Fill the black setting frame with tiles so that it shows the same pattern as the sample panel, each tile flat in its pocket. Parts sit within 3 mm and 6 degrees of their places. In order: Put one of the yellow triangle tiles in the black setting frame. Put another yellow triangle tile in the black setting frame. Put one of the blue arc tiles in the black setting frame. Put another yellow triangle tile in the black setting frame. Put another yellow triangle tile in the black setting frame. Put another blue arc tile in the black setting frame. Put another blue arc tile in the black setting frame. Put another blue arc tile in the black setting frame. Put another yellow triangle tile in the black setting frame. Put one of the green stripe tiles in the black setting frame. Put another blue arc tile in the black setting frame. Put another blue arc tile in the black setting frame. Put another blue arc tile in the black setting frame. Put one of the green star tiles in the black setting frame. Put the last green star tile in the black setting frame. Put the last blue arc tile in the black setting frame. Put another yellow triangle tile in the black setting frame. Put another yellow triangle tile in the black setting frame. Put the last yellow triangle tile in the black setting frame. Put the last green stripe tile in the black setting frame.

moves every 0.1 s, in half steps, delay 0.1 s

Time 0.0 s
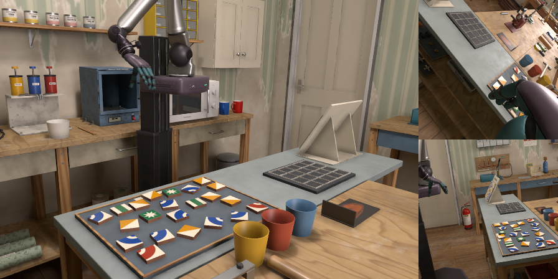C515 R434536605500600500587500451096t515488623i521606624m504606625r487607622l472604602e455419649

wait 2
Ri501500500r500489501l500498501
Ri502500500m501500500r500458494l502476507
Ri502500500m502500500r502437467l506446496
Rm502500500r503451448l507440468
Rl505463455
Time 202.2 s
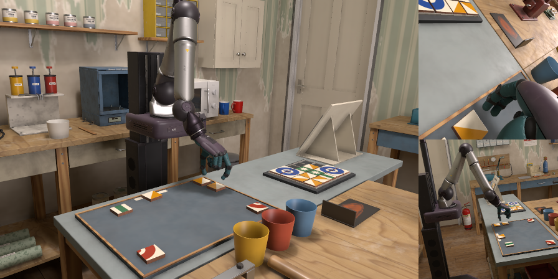C515 R505599517498600499591501459055t515512624i524582625m507582626r490540566l479539560e479469566

R332500430498542498500
R332502430498538498500
R335508433498534498500
R343514436500528498500
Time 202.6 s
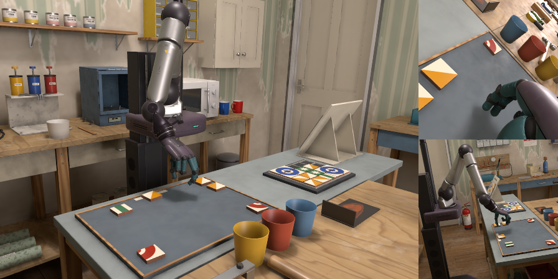C515 R479599505500600499580499440055t515512624i524582625m507582626r490540566l479539560e471471560

R375522452500520498500
R414526467500514500500
R452522484
hold
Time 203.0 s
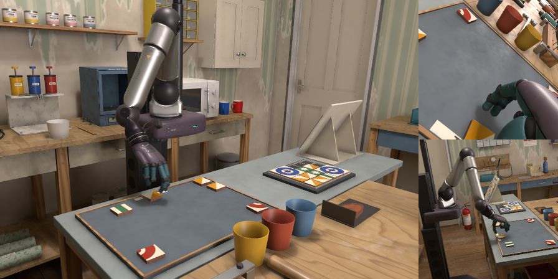C515 R460602497501600499573499432055t515512624i524582625m507582626r490540566l479539560e464476552

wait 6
R502500502
hold
hold
hold
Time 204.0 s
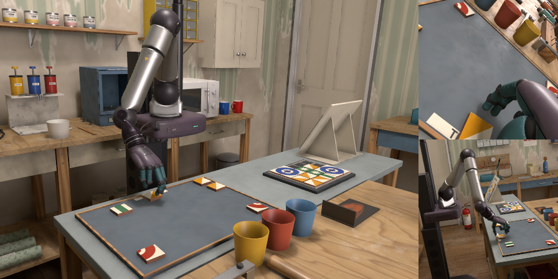C515 R459604496501600499572499431055t515512624i524582625m507582626r490540566l479539560e463478550

R500506500
R500516498
R500520498
R500520500
R500514502
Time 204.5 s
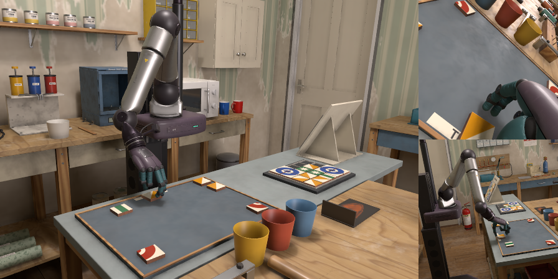C515 R459606496501600499572499431055t515512624i524582625m507582626r490540566l479539560e463479549

R500508502
R502504500
R504502499
R506500497
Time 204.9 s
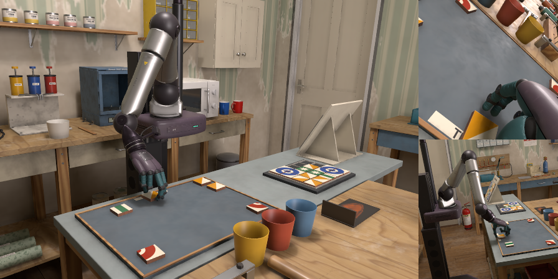C515 R459608496501600499572499431055t515512624i524582625m507582626r490540566l479539560e463481547

R507500495
R509502495t500501500
R509504493
R509506493
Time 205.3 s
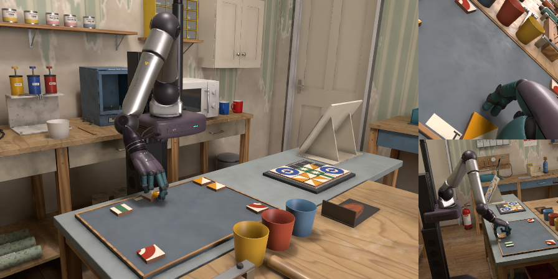C515 R460608495500600499572499431057t515510624i524582625m507582626r490540566l479539560e464481547

R507506493t500508500i500495500m500494500
R507506495t500513500
Ri500495500m500494500
Ri500495500m500494500
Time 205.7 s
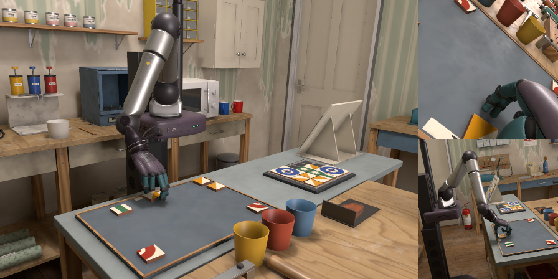C515 R461608494500600500572500431055t515508624i524578625m506578626r490540566l479539560e465481547

R500506500t500499500i500499500m500498500
Rt500502500i500497500m500497499r500500499l500500499
Rt501508499i500496499m500496498r500500497l501500497
Rt501511498i499495499m500495498
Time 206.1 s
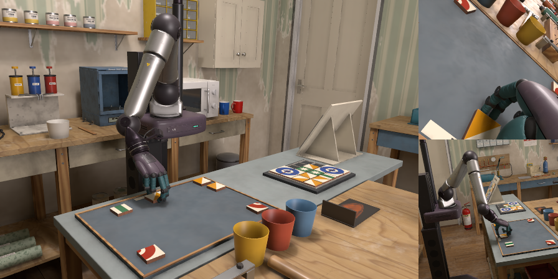C515 R462609493501600499572499431045t515515625i524575626m507574626r490540566l479539560e465482546

R498498502r500500497l501501497
R500484502t500512498i499494499m499494499r500500497l501500497
R503466504t500512499r500500497l500500498
R520450515500496500500r500500497l500500498
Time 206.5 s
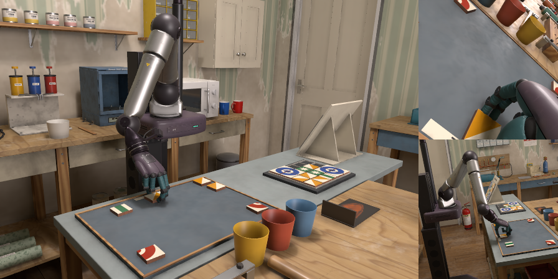C515 R462609493500600499572499431043t515516624i523574625m506574625r490540562l479539556e465482547

R543442528500492500500m500494499r500501497l500500498
R583452547502486500500e525454556
R615468563502478498500r500501498l500501498
R641482577504472499500
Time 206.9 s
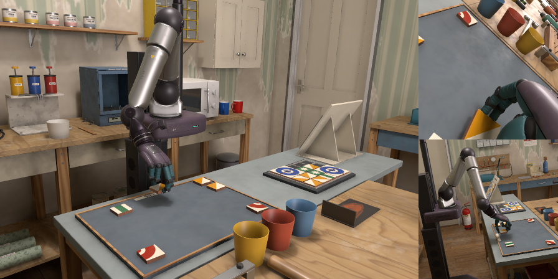C515 R467601497500600499574499433043t515516624i523574625m506573625r490541558l479539553e467475553

R651492584504466501500
R656496587504462501500r499501499l500501499
R656498587504460501500
R658498587506456501500
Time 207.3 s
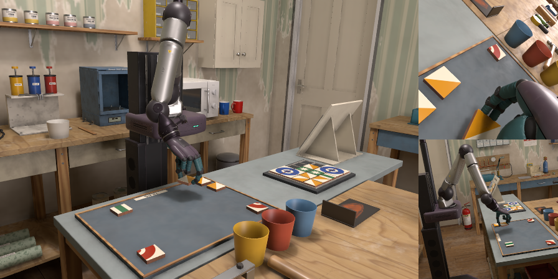C515 R490599509500600502584501446043t515516624i523574625m506573626r490541557l478541552e474470561

R658498587506454501500r500502499
R658498587506452501500
R658498587506450501500
R658498587506448501500
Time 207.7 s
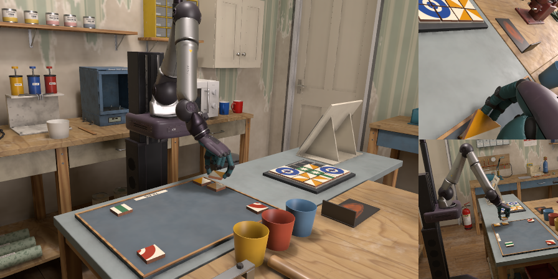C515 R514599522499600504595503468043t515516624i523574625m506573626r490543556l478541551e482469566

R656498587506448503500
R656498587506448503500
R658498587504448502500
R658500587504448502500
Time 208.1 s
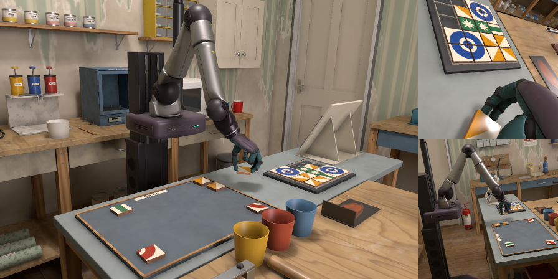C515 R539599536496600507600505496043t515516624i523574625m506573626r490543556l478541551e492471570

R658498587504448502500e582538525
R658498587503450504500e583544527
R656498587503452504500
R656498587503454504500
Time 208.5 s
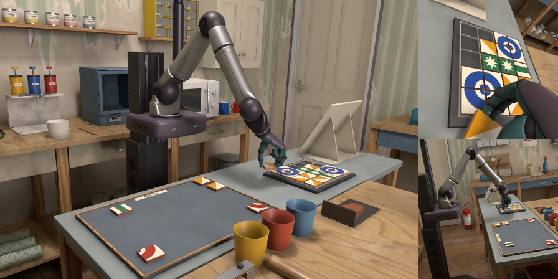C515 R564599549491599507597507524043t515516624i523574625m506573626r490543556l478541551e505477574

R656498587503456504500
R656498587504458502500
R656500589502462502500
R654502586502464502500e586598535
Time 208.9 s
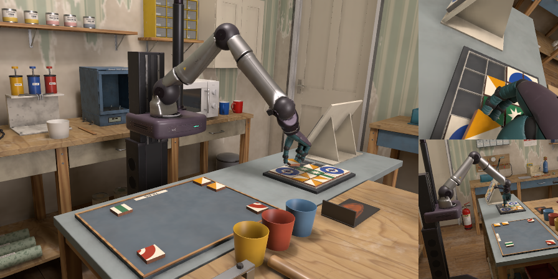C515 R589599563487599507588509547043t515516624i523574625m506573626r490543556l478541551e519486580

R649506584500470502500e583608533
R624512570500476502500e567604525
R592516554500484500500
R552512533
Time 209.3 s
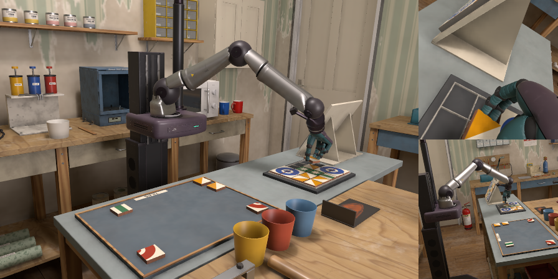C515 R612600576484599504578510562043t515516624i523574625m506573626r490543556l478541551e532502586

R524506515t499512498i500494499l500501500
hold
hold
hold
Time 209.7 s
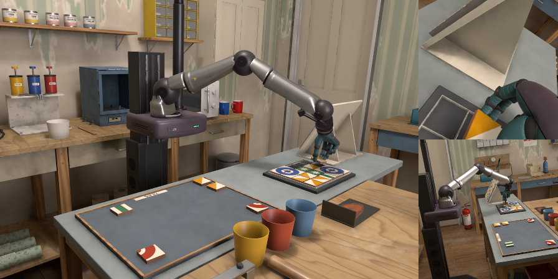C515 R619602580484599504575510565042t514516624i524574625m506574626r490543556l478542551e536509587

hold
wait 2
R496498499t502512498
R496498498
hold
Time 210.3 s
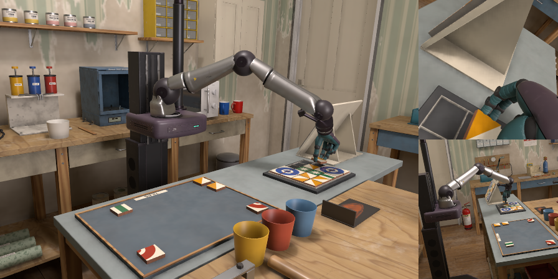C515 R619602580484599504575510565042t514516624i524574625m506574626r490544556l478542551e536509587

hold
R496496499
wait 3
R493502505500496498500
R491506509501492496500
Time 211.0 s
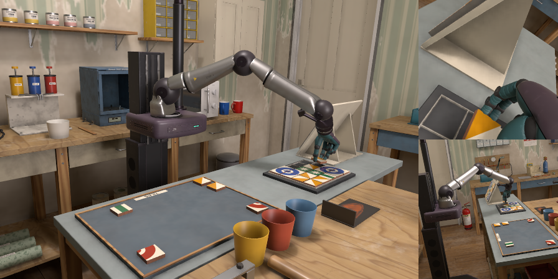C515 R619602580484599504575510565042t514516624i524574625m506574626r490544556l478542551e536509587

R491514509
R493518505
R496518501
R498514502
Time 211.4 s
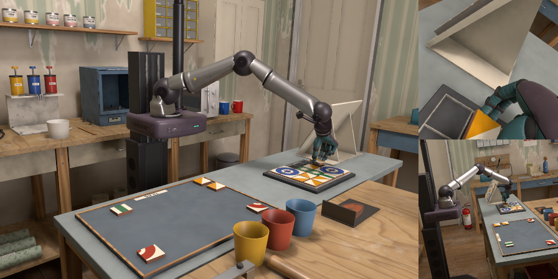C515 R618604581485599504573508567042t514516624i524574625m506574626r490544556l478542551e536509587

R500508500
R502504500498500500500
R500502502491500493500
R498500504485498488500t501509499i500496500m500495499
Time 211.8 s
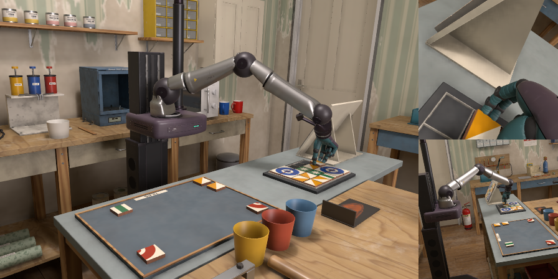C515 R619606581485599503573508567042t514516624i524574625m506574626r490544556l478542551e536510587

R495498505485498488500t500503500i500499500m500498500
R496498503t500499500i500501500m500501500
Rt500497500i500503500m500503500
R496498499498500498500t500495500i500505500m500505500
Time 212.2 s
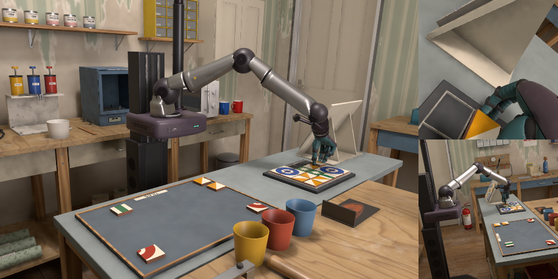C515 R619606581491600497573509568045t515515624i524575625m506575626r490544556l478542551e535507589

Rt500495500i500506500m500508499r500498503l501498503
Rm500505499r500499503l500499503
Rt500501500r500499505l500499504
R498498500r500499503l500499502
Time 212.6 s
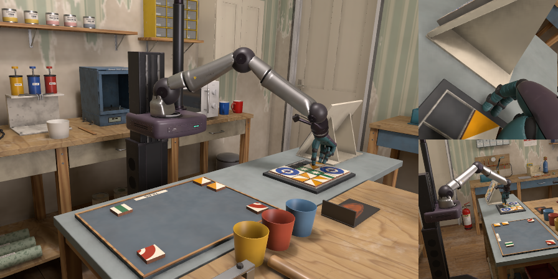C515 R619606581491600496573509567057t515510624i524581625m506582625r490542559l478541553e535506589

Rr500497504l501498504
Rr500498504
Rr500500504l501499503
Rr500500502
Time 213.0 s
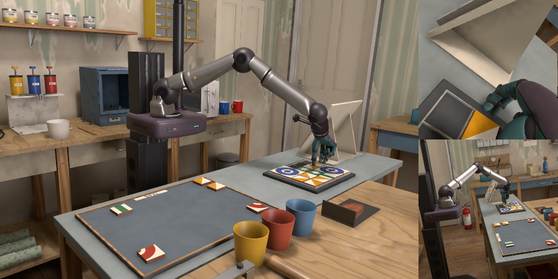C515 R619606581491600496573509567055t515512624i524581625m506582625r490540564l478539558e535506589

Rr500500502l500500501
Rr500500501
R496496499
R496482499
R488466496
R454456482
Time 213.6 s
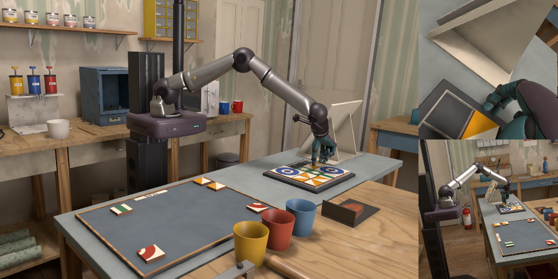C515 R619606581491600496573509567055t515512624i524581625m506582625r490540566l478539559e535506589

R412458465500500498500e450424478
R372468445e430408463
R345480438502500496500e420410451
R331490432e416420449
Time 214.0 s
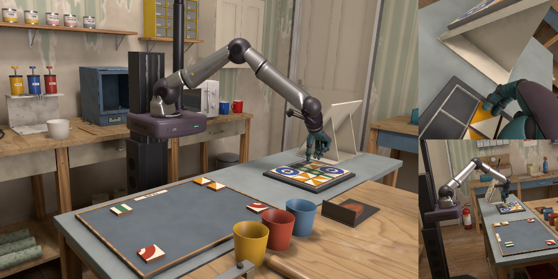C515 R609600576492600496574508567055t515512624i524582625m506582625r490540566l478539559e529496587

R325496431502500496500e414430449
R325498431e414438451
R323500431502500496500
R326498429
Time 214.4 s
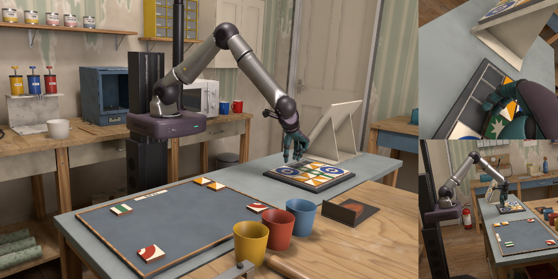C515 R583599565494600497574506567055t515512624i524582625m506582625r490540566l478539559e515483579

R324498429502500496500
R326498429502502496500
R324500429502502496500e421474458
R326500429e423482456
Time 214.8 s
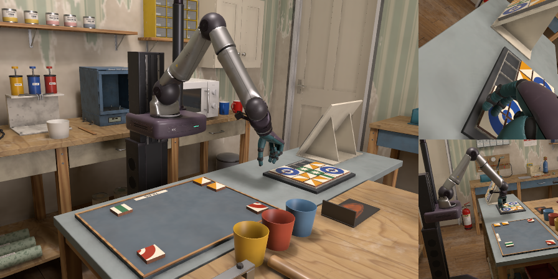C515 R556599554497600498574503567055t515512624i524582625m506582625r490540566l478539559e502476572

R326500429502500496500
R326498429
R326500429502500496500
R329506432
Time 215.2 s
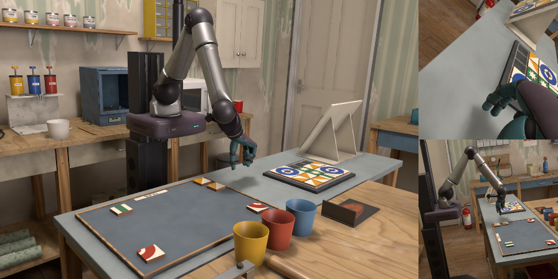C515 R529599542499600499574501567055t515512624i524582625m506582625r490540566l478539559e490474565

R339516435
R371524449500500498500
R410528464
R450522481
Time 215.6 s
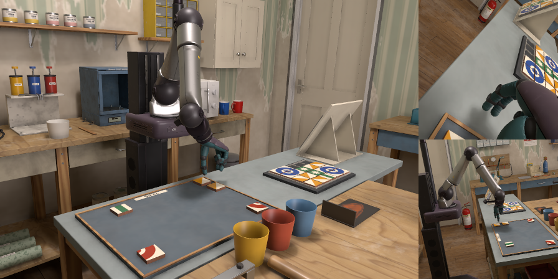C515 R504601531501600500575499567055t515512624i524582625m506582625r490540566l478539559e482476557

hold
hold
hold
hold
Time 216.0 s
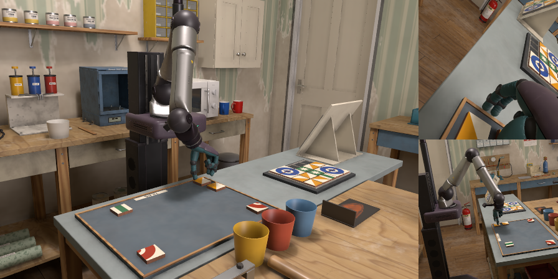C515 R498604529501600500575499567055t515512624i524582625m506582625r490540566l478539559e480478554

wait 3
R500500502
hold
hold
R496508503
R494518503502500500500
R494522501
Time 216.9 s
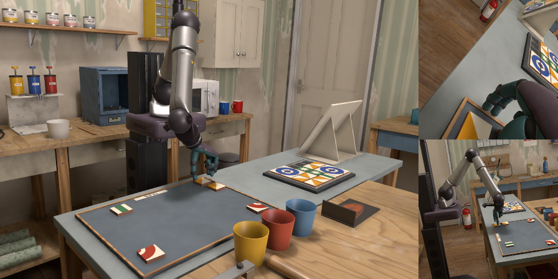C515 R498604529501600500575499567055t515512624i524582625m506582625r490540566l478539559e480478554

R496522501
R498518500e496512485
R498518502t500505500i500495500m500494500
Rm500490500
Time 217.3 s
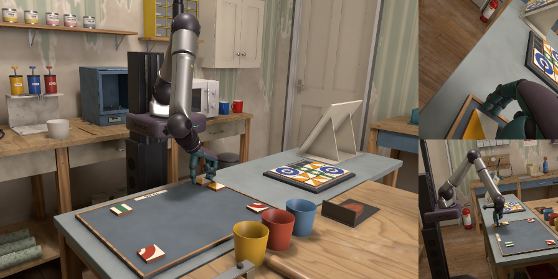C515 R498608529501600501575499567054t515512624i524581625m506582625r490540566l478539559e480481551

Rt500505500i500495500m500495500
Rt500504500i500495500m500495500
Rt500501500i500499500m500499500
Rt500505500i499499500m500497500r500500499
Rt501510499i499497499m500496499r500500497l501501498
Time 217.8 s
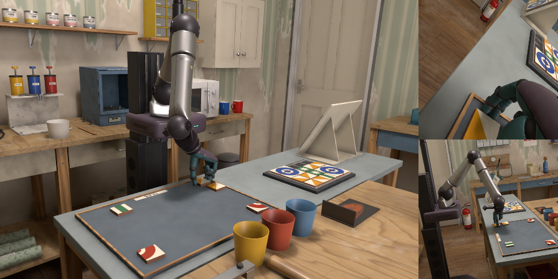C515 R498609529500600501575499567045t515515624i524575625m507575625r490540566l478539559e480481550

R500502502500500500500t501512498i499495499m500495498l501501497
R500500502r500500497
R499486504t501513499i500495500m500494499r500500497l501500498
R503468504t500512499r500500497l500500498
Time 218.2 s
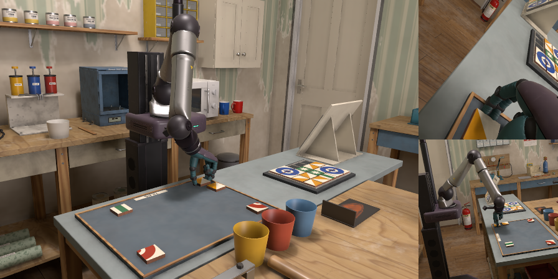C515 R498609529500600501575499567043t515516624i523575625m507574625r490540563l479540556e480481550

R521450513r500500497l500500498
R547442526
R587452547502500500500m499493498r500501497l500501498
R623468566504500501500
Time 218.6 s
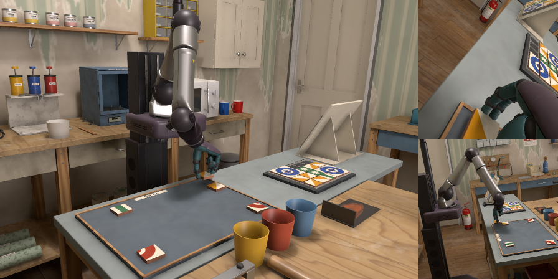C515 R502602531500600501575499567043t515517624i524575626m507574625r490540559l479540554e480477555

R647482579506500501500e547486542
R659492585508500499500r500501498l500501498
R662496587508502499500
R662498587508502499500
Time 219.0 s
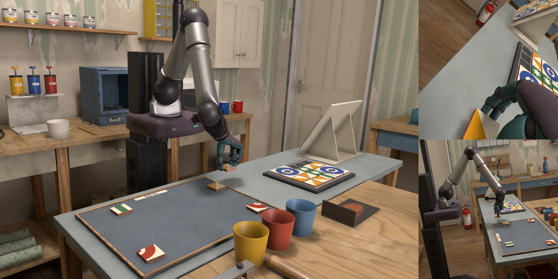C515 R524599543500600504575497567043t515517625i524575626m506574625r490541557l478541552e487474562

R664498588508502499500r499502499
R664498588508502499500
R664498588508502499500
R662498589508502499500e569532527
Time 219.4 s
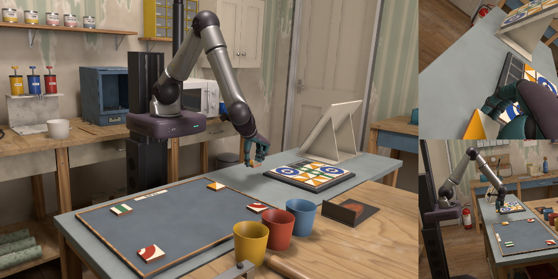C515 R550599556499600508575495566043t515517625i524575626m506574625r490543556l478541551e498476567

R662498587508500499500e569538525
R662498587508500499500
R662498585508502499500
R662498587508502499500
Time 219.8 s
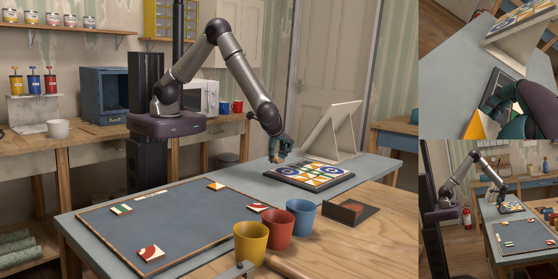C515 R575599570499599513575492565043t515517625i524575626m506574625r490543556l478541551e509481572

R662502587
R657506585506502499500
R630512571e567568531
R596516553e552558521
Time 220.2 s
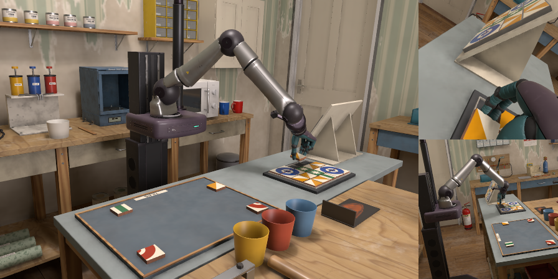C515 R601600584499599517576490564043t515517625i524575626m506574625r490543556l478541551e522490579

R555514529
R527508513
R507502505500500498500
R500500502500500498500
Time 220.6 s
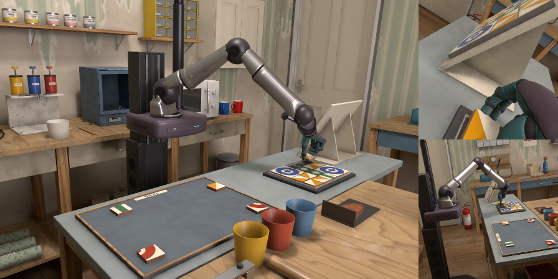C515 R611602589499598517576490564043t515517625i524575626m506574625r490543556l478541551e528498582

R498498500
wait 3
R496496499
R494496497
hold
hold
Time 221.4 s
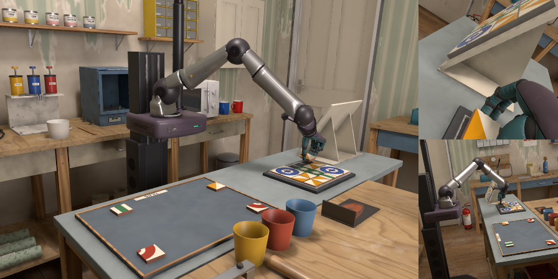C515 R611602589500598518576489564043t515517625i524575626m506574625r490543556l478541551e528498581

hold
hold
R498510504502496500500
R498520504504492501500
R498524504
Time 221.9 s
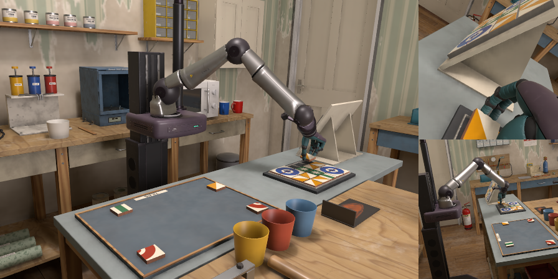C515 R610602589499598518576489564043t515517625i524575626m506574625r490543556l478541551e528498581

R498518502
R496512499
R497506496498500500500
R496504498488500498500t499512498
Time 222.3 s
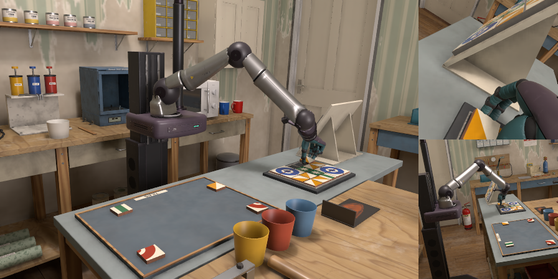C515 R610606590498598519574488566043t515517625i524575626m506574625r490543556l478541551e530501580

R496504501476500497500t499509499i500496499m500495499
R495502505476500497500t500503500i500499500m500498500
Rt500499500i500501500m500501500
Rt500497500i500503500m500503500
